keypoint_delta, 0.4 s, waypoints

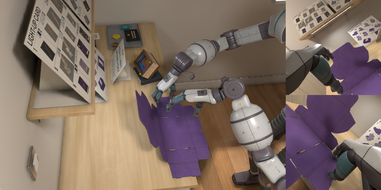R 136 1238 1204, 1 100 0, -89 0 -46, 54, tips 22 21 153, 30 96 154, 6 95 154. L 187 995 893, -38 92 0, 92 38 -1, 112, tips 22 9 153, 30 -120 154, 6 -126 154. Base. Camera 2063, 1 71 71, 100 -1 0

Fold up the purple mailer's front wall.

R506468472481501504515500496t501513499i500490499m500494500 L535556497457488499521503486t499482500i500518500m500518500 B500500500
